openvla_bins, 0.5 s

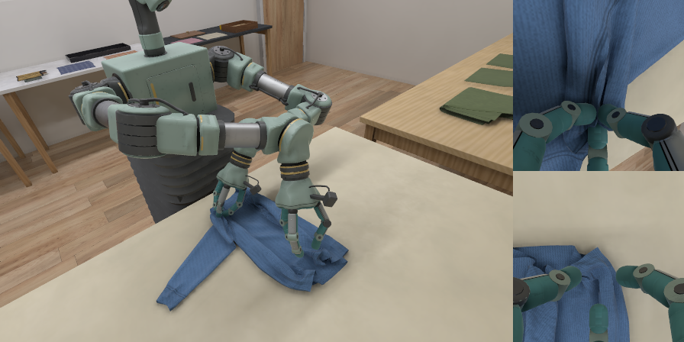R 101 160 609, 13 98 15, -99 14 -6, 36, tips 0 -26 146, 23 13 147, -22 13 146. L -104 119 816, -37 91 18, -22 10 -97, 3, tips 0 8 147, 9 -6 146, -9 -6 147. Base. Camera 601, -8 -80 -59

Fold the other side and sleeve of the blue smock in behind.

97 133 114 152 174 144 65 128 128 128 128 128 128 128 128 128 128 128 128 128 128 128 40 128 128 128 128 128 128 128 128 128 128 128 128
